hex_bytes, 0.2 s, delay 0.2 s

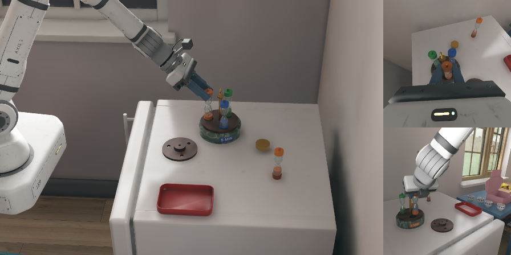R 27 1033 1523, 73 66 -19, -25 0 -97, 25. Camera 1174, -1 60 80, 100 2 0

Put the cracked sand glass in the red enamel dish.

82BA3183375280089ECAC
